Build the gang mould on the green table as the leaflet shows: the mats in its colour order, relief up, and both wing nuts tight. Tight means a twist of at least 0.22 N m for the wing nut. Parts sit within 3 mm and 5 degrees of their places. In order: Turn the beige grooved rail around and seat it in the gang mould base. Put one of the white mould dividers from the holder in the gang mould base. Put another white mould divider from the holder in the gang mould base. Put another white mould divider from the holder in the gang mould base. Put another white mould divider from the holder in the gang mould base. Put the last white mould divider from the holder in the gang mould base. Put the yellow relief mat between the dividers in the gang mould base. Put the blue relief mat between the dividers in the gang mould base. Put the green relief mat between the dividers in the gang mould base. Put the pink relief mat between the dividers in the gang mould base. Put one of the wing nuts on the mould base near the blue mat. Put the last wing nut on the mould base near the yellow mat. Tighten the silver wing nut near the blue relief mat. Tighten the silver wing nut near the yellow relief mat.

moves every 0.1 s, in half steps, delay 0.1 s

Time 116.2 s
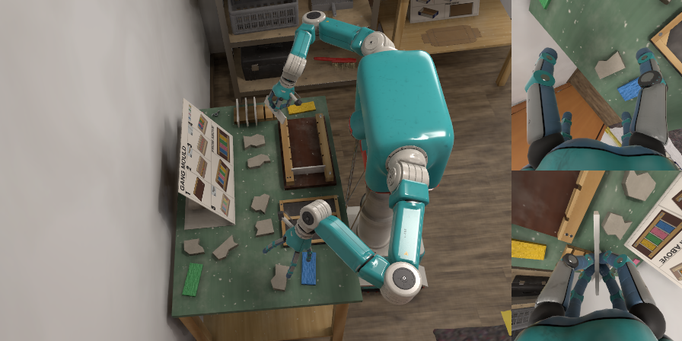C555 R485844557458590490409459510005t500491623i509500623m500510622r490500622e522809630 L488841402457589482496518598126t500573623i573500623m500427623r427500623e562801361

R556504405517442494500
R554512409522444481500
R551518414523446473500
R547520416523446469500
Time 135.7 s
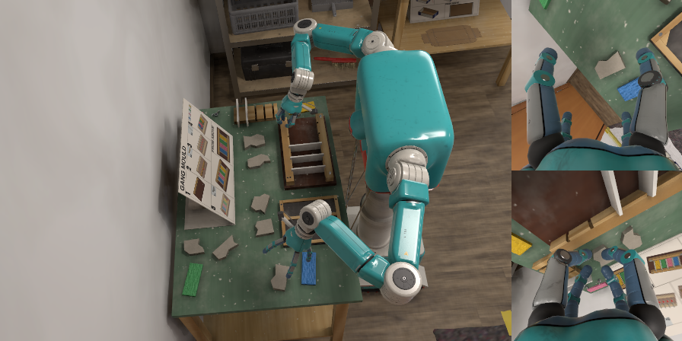C555 R486849551460591490412459478024t500482623i518500623m500519623r481500623e520809629 L488842402457589482496518598126t500573623i573500623m500427623r427500623e562801361

R423496569480554500500
R423506569482552486500
R427512567487552473500
R430516562488550467500
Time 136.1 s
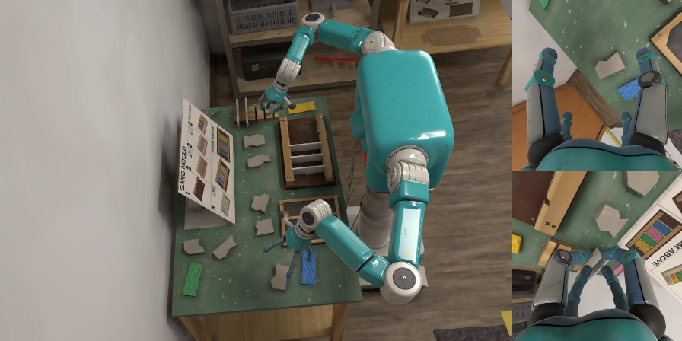C555 R467850568463593495410465525024t500482623i518500623m500519623r481500623e524810632 L488841402457589482496518598126t500573623i573500623m500427623r427500623e562801361

R432518558492546465500
R436520555494544464500
R443518551498542466500
R453518544501536472500
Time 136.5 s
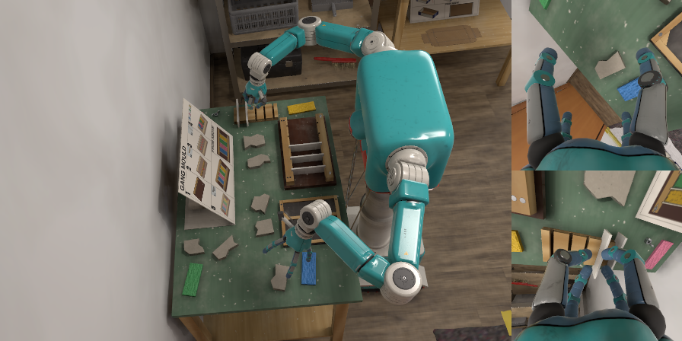C555 R454855580488599498417491556024t500482623i518500623m500519623r481500623e518810625 L488841402457589482496518598126t500573623i573500623m500427623r427500623e562801361

R465522532502526480500
R476528523501518488500
R487530511501510494500
R496526504
